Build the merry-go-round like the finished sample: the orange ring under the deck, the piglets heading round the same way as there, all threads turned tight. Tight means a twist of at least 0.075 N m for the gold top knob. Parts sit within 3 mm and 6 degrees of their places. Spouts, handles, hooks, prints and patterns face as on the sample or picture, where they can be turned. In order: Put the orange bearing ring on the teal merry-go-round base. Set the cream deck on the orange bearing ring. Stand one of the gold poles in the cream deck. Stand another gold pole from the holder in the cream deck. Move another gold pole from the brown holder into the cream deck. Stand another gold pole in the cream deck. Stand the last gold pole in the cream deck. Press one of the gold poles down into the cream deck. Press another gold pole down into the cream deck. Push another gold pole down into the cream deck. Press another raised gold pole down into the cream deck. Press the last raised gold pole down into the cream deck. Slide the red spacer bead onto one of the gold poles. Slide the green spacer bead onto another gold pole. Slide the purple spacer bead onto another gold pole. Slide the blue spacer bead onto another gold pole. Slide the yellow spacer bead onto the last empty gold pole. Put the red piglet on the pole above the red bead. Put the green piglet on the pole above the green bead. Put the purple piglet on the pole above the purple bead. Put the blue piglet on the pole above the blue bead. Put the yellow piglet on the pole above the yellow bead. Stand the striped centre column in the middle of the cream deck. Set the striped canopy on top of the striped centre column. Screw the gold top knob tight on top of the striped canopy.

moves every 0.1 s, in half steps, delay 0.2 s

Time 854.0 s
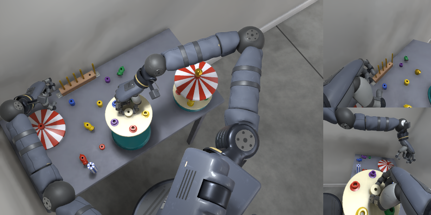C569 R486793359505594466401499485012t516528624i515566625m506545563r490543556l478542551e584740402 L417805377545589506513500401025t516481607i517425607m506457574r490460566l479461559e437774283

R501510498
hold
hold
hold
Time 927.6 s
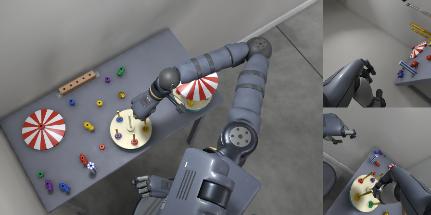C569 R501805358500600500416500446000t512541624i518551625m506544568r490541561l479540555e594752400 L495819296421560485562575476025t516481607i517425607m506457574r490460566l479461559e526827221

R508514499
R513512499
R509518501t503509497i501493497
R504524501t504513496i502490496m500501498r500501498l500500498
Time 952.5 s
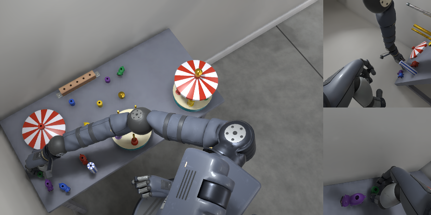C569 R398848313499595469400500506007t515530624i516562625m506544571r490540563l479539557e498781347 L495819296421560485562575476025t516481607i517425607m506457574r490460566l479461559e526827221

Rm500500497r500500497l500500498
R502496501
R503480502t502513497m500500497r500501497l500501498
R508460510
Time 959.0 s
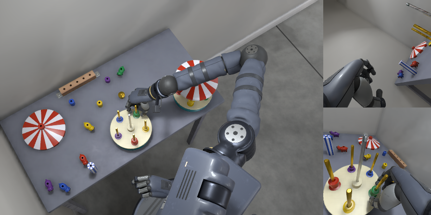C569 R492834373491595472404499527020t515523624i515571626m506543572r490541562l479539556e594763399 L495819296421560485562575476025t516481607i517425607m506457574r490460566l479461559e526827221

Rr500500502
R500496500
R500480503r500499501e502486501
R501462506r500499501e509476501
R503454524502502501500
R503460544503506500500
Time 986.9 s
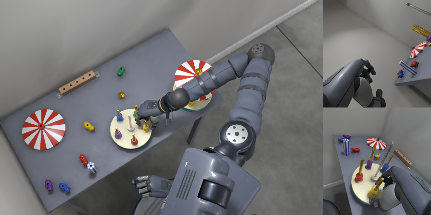C569 R501831359492595469404500526020t515522624i515570626m506544566r490542558l478540553e599759398 L495819296421560485562575476025t516481607i517425607m506457574r490460566l479461559e526827221

Rm500500502r500500502l500500502
Rm500500502r500500502l500500502
Rm500500502r500500502
hold
R500496500i500501500r500499501
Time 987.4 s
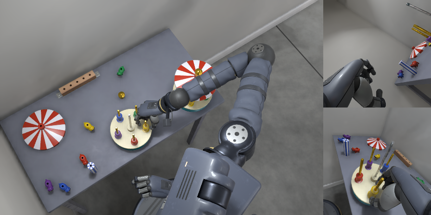C569 R501831359492595469404500526020t515522624i515571625m506544573r490541565l478539559e599759398 L495819296421560485562575476025t516481607i517425607m506457574r490460566l479461559e526827221

R500478500
R500454500501498498500
R500430500502494497500
R498410499501488496500
R495398497501486496500
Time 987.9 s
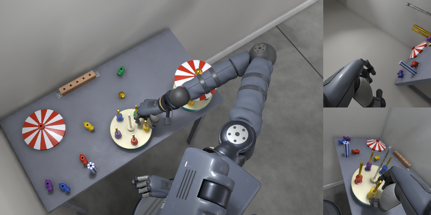C569 R501827359492595469404500526021t515522624i515572625m506544574r490540566l478540559e600757398 L495819296421560485562575476025t516481607i517425607m506457574r490460566l479461559e526827221

R490398490502482494500
R478416472503480492500
R461442451503480492500t500499500e421472525
R450474438502482494500e400478525
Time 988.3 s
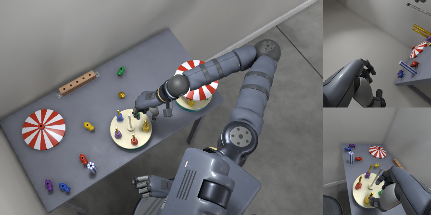C569 R501808359497595470402503518021t515522624i515572625m506544574r490540566l478540559e600751398 L495819296421560485562575476025t516481607i517425607m506457574r490460566l479461559e526827221

R445500432502484494500e390486521
R443518431501484496500
R440526433501484496500
R432536437503484495500
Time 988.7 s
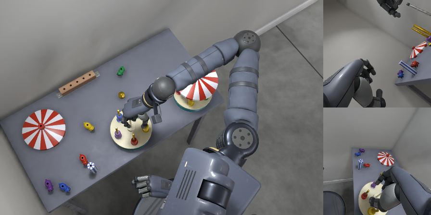C569 R493797348506596473400508504022t515521624i515572625m506544574r490540566l478540559e580746403 L495819296421560485562575476025t516481607i517425607m506457574r490460566l479461559e526827221

R423544443503484495500
R416552456502484497500
R414558469504484498500e398526468
R414564483505484496500e411524467
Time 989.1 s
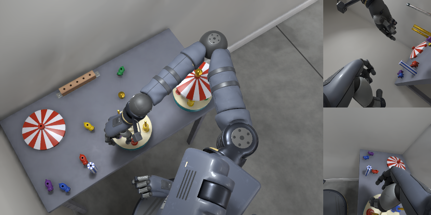C569 R477805333515596476401513490022t515521624i515572625m506544574r490540566l478540559e553749402 L495819296421560485562575476025t516481607i517425607m506457574r490460566l479461559e526827222

R411566494504484498500
R412568499502484497500
R413566502502484497500
R423570502504484498500
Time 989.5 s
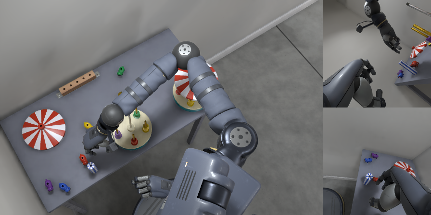C569 R458819328521596481404516478022t515521624i515572625m506544574r490540566l478540559e532755394 L495819296421560485562575476025t516481607i517425607m506457574r490460566l479461559e526828222

R437572502506486499500
R458568504504490498500e464538460
R475562504503492500500e477532469
R490546503
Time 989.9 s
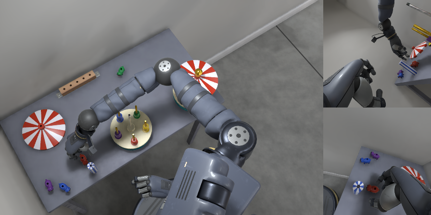C569 R443832328525596485407520468022t515521624i515572625m506544574r490540566l478540559e518765384 L494819296421560485562575476025t516481607i517425607m506457574r490460566l479461559e526828222

R499528502
R500512503
hold
R500500500
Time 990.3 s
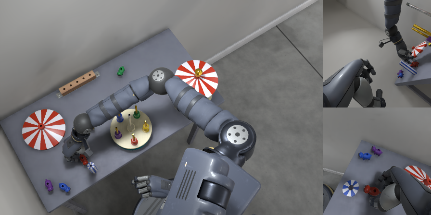C569 R438844329527596488409521464022t515521624i515572625m506544574r490540566l478540559e515770379 L495819296421560485562575476025t516481607i517425607m506457574r490460566l479461559e526827221

hold
R500500500
R501506498500502500500
R501512498t501504500i500497500
R501510498t501505500
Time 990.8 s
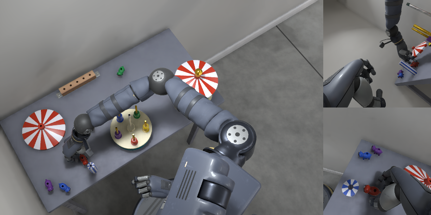C569 R438844329526596488409521464022t515521624i515572625m506544574r490540566l478540559e515770379 L495819296421560485562575476025t516481607i517425607m506457574r490460566l479461559e526827221

Rt500505500i500496500
Rt500504500i500497500
Rt500504500i500496500
Rt500504500
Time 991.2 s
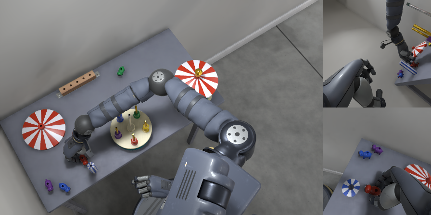C569 R438846329526596488409521465015t515526624i515569625m506544574r490540566l478540559e515771379 L495819296421560485562575476025t516481607i517425607m506457574r490460566l479461559e526827221

Rt500504500i500496500
Rt500504500i500496500
Rt500503499i500497499
Rt500508498i501492498m500500498r500500498l501500499
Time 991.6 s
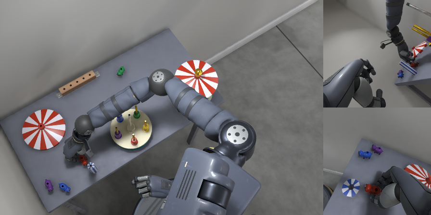C569 R438846329526596488409521465011t515529625i515566625m506544574r490540566l478540559e515771379 L495819296421560485562575476025t516481607i517425607m506457574r490460566l479461559e526827221

Rt501514495i502487496m500500497r500500497l501500497
Rt501515495i502486496
Rt501515496i502485496m500500497r500500497
Rm500500497r500500497l501501498
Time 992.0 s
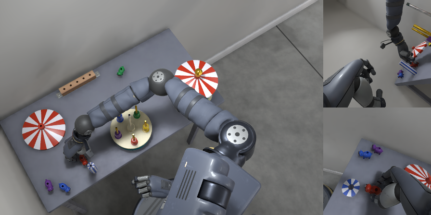C569 R438846329526596488409521465009t515531624i516565625m507544572r490540564l479540557e515771379 L495819296421560485562575476025t516481607i517425607m506457574r490460566l479461559e526827221

Rt501514496m500500497l501501498
Rm500500497r500500497l500501498
hold
R500496500m500500497r500501497l500500498
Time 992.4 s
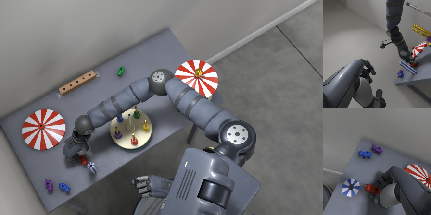C569 R438846329526596488409521465008t515531624i515565625m507544569r490540561l479540555e515771379 L495819296421560485562575476025t516481607i517425607m506457574r490460566l479461559e526827221

R500480500
R500460500500498500500m500500497r500501498l500501498
R503446502500486500500
R508442503500474500500
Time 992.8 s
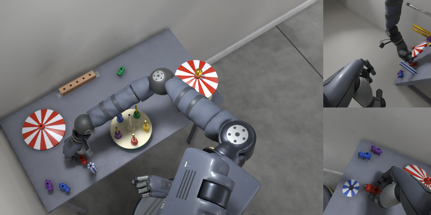C569 R438843329526596488409521465009t515531624i515565625m507544566r490541558l479541553e515770379 L495819296421560485562575476025t516481607i517425607m506457574r490460566l479461559e526827221

R521448505500468497500m500501498r500501499l500500499e506474512
R533456509500468497500e515478518
R541458512498470499500e521482522
R542458513498470499500r499501499e519482521
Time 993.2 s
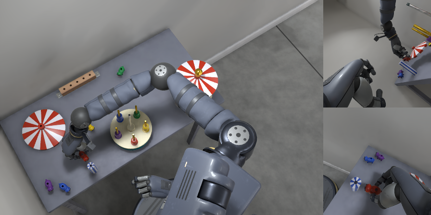C569 R442832330529596493417521448009t515531624i515565625m507545563r490542557l478542551e516765382 L494819296421560485562575476025t516481607i517425607m506457574r490460566l479461559e526827221

R541458512501470498500
R541460512501468498500
R545456512500466497500
R548456515500466497500
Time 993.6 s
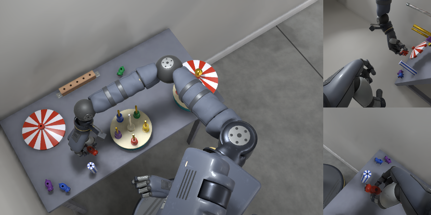C569 R451823333530595500431522431009t515531624i515565625m507545562r490542556l478541551e521761386 L495819296421560485562575476025t516481607i517425607m506457574r490460566l479461559e526827221

R553458515500464497500
R555460516500464497500
R556466517500464497500
R559472517501464498500e529484518
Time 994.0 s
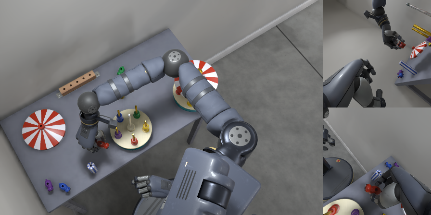C569 R460815336530595507449522417009t515531624i515565625m507545562r489543556l478541551e526758390 L495819296421560485562575476025t516481607i517425607m506457574r490460566l479461559e526827221

R562476517501464498500e527482517
R563478518500464497500e532488517
R565482519500464497500e530490516
R562484519500466497500 Le502502501
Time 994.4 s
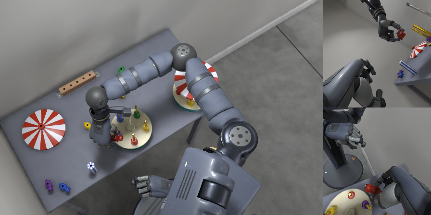C569 R473808340527595515473523406009t515531624i515565625m507545562r489543556l478541551e532754394 L495819296421560485562575476025t516481607i517425607m506457574r490460566l479461559e525826221

R553494515501472498500
R539500510501478498500
R527510507501486498500
R512508504500492500500
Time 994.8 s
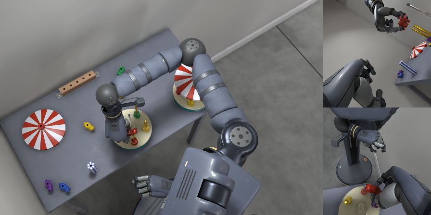C569 R487805344523595522500523403009t515531624i515565625m507545562r489543556l478541551e539752397 L495819296421560485562575476025t516481607i517425607m506457574r490460566l479461559e526827221

R503506502
hold
hold
hold
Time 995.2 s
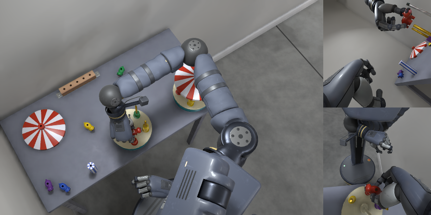C569 R490806345522595523505523403009t515531624i515565625m507545562r489543556l478541551e541753398 L495819296421560485562575476025t516481607i517425607m506457574r490460566l479461559e526827221

R501502498496502499500
R501506498491502499500
R500508500493500500500
R500510500
R500512500
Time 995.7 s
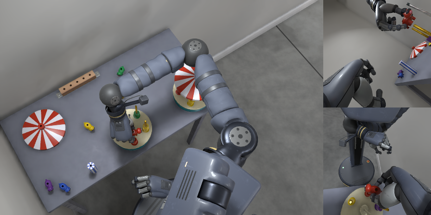C569 R490807345523595520504519402009t515531624i515565625m507545562r489543556l478541551e542754398 L495819296421560485562575476025t516481607i517425607m506457574r490460566l479461559e526827221

R500514500
R500510500
hold
hold
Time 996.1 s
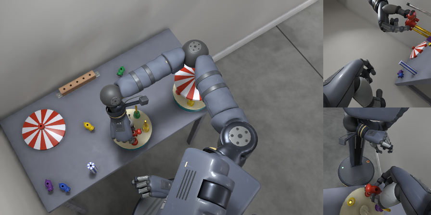C569 R490810345522596519505519402009t515531624i515565625m507545562r489543556l478541551e542756398 L495819296421560485562575476025t516481607i517425607m506457574r490460566l479461559e526827221

hold
R500514500
R500530500499500502500
R500542500497500500500
R500544500
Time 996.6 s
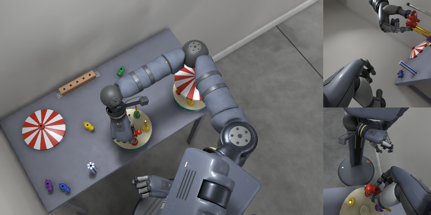C569 R490811345522596519504519402009t515531624i515565625m507545562r489543556l478541551e542756398 L495819296421560485562575476025t516481607i517425607m506457574r490460566l479461559e526827221

R501548498
R501548498
R500540500
R500526500t501511497i502489497
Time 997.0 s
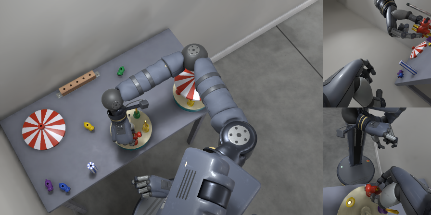C569 R490821345522596518504518402009t515531624i515565625m507545562r489543556l478541551e542762398 L495819296421560485562575476025t516481607i517425607m506457574r490460566l479461559e526827221

R500512500t500504499i500496499
Rt500499500i500501500
Rt500498500i500502500
Rt500497500i500503500
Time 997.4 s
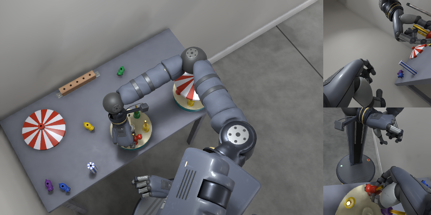C569 R490827344522596518504517402009t515530624i516565625m507545562r489543556l478541551e542765397 L495819296421560485562575476025t516481607i517425607m506457574r490460566l479461559e526827221

Rt500496500i500504500
Rt500493500i500506500m500499505r500500503l501499504
Ri500504500m500498507r500499503l500499503
Rm500498508r501498507l501498506
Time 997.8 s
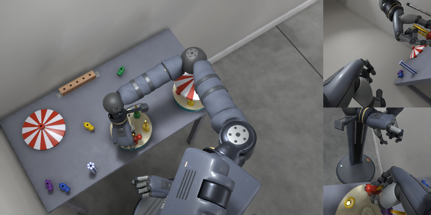C569 R490827344522596518504518402014t515527624i515569625m507545562r489543556l478541551e542765397 L495819296421560485562575476025t516481607i517425607m506457574r490460566l479461559e526827221

Rm499500506r500499504l500499503
Rm499500505l500500503
Rr500500502l500500502
Rm500500502r500500502
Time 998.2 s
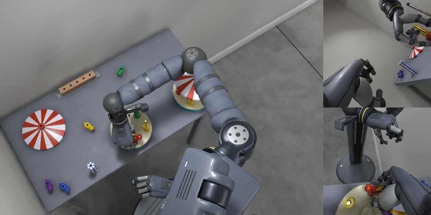C569 R490827344522596518504518402021t515522624i515573625m507543571r490541562l478539556e542765397 L495819296421560485562575476025t516481607i517425607m506457574r490460566l479461559e526827221

hold
Rr500500502l501500501
R500498500l501500501
R500478500l501500501
R497456500t500501500i500499500r500499501
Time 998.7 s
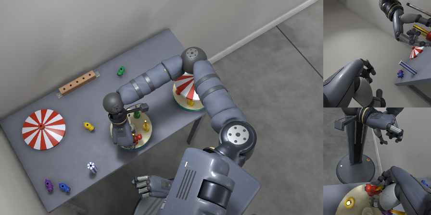C569 R490827344522596518504518402021t515521624i515573625m506543574r490541565l478539558e542765397 L495819296421560485562575476025t516481607i517425607m506457574r490460566l479461559e526827221

R487438498t500500501
R476430500t500500501e480462498
R467426506t500499500e478458497
R464428514500502500500t500500499e477464494
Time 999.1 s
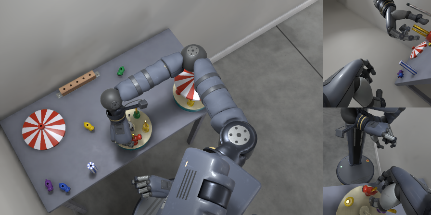C569 R488817344522596518505517402021t515522625i515572625m506543574r490540566l479539559e541762398 L495819296421560485562575476025t516481607i517425607m506457574r490460566l479461559e526827221

R463444521500510500500e482470495
R466462527500518500500
R469482537501526498500
R471496545500534500500
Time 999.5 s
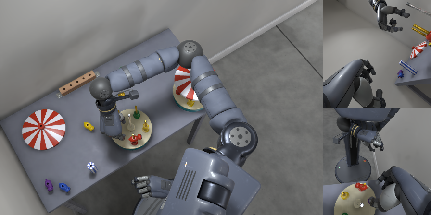C569 R480804348523596517499518402021t515521624i515572625m506543574r490540566l479539559e537754397 L495819296421560485562575476025t516481607i517425607m506457574r490460566l479461559e526827221

R469508551502536501500
R468512556502536501500
R468514556502538501500
R469514559502538501500
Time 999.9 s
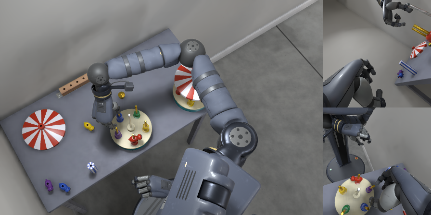C569 R475803356526596512479518404021t515521624i515572625m506543574r490540566l479539559e539753397 L495819296421560485562575476025t516481607i517425607m506457574r490460566l479461559e526827221

R470516557502536501500e508498503
R473518556500536500500
R477518557500536500500
R481520558502536501500
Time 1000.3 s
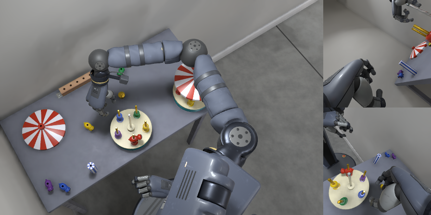C569 R467806370528596504450518415021t515521624i515572625m506543574r490540566l479539559e541754398 L495819296421560485562575476025t516481607i517425607m506457574r490460566l479461559e526827221

R484522557503538500500
R490524556503538500500
R495526555502536501500
R500528556502536501500
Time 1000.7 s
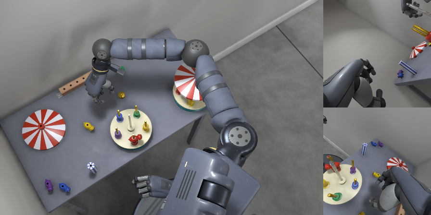C569 R464810381529596497431519430021t515521624i515572625m506543574r490540566l479539559e542756399 L495819296421560485562575476025t516481607i517425607m506457574r490460566l479461559e526827221

R504532557500536500500
R508534555500538500500e527504507
R512534555503538500500
R515532555503536500500
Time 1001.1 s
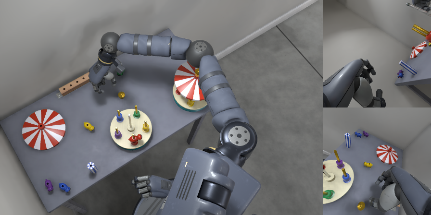C569 R464817394527596489413519455021t515521624i515572625m506543574r490540566l479539559e547758400 L495819296421560485562575476025t516481607i517425607m506457574r490460566l479461559e526827221

R515536555500536500500
R515536555500536500500
R515536555503536500500
R516536553503538500500
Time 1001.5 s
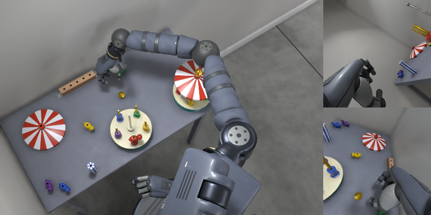C569 R467825406523596482404520481021t515521624i515572625m506543574r490540566l479539559e552760401 L495819296421560485562575476025t516481607i517425607m506457574r490460566l479461559e526827221

R518536554500538500500
R516536553500536500500
R515534552502534501500e509504501
R514534549503532500500
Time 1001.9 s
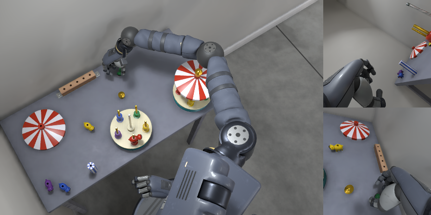C569 R470833418518596477403521508021t515521624i515572625m506543574r490540566l479539559e557763401 L495819296421560485562575476025t516481607i517425607m506457574r490460566l479461559e526827221

R511534540501526498500
R507536525500518500500
R505530513502510501500
R503522507
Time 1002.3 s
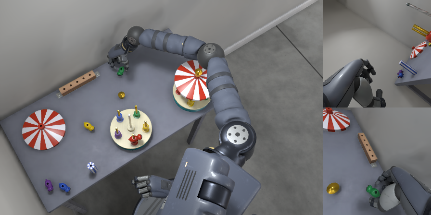C569 R473840426514596474406521528021t515521624i515572625m506543574r490540566l479539559e557765401 L495819296421560485562575476025t516481607i517425607m506457574r490460566l479461559e526827221

R500510500500502500500
hold
hold
hold
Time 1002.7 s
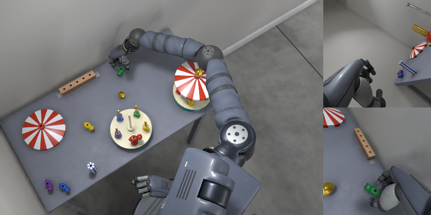C569 R473844428512596473408521533021t515521624i515572625m506543574r490540566l479539559e557768401 L495819296421560485562575476025t516481607i517425607m506457574r490460566l479461559e526827221

R500506500
R502512501t500503500i500496500
R500510500t500504500i500495500
Ri500495500
Rt500503500i500495500
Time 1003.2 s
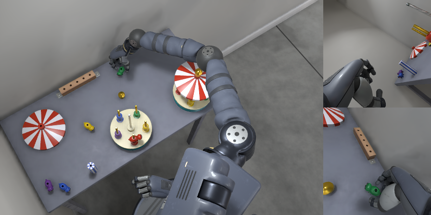C569 R473845428512596473408521533021t515521624i515572625m506543574r490540566l479539559e557768400 L495819296421560485562575476025t516481607i517425607m506457574r490460566l479461559e526827221

Rt500503500i500495500
Rt500503500i500495500
Rt500503500i500494500
Rt499500500i500498499
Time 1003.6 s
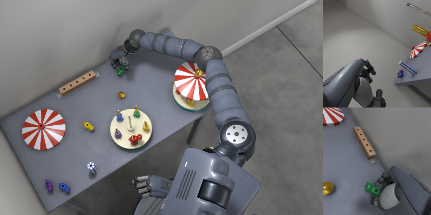C569 R473846428512596473408521533014t515526624i516567626m506543574r490540566l479539559e557769400 L495819296421560485562575476025t516481607i517425607m506457574r490460566l479461559e526827221

Rt500506499i500493498m500500499r500500499
Rt501513497i502488496m500500497r500500497l500500497
Rt502517495i502486495
Rm500500497r500500497l501500497
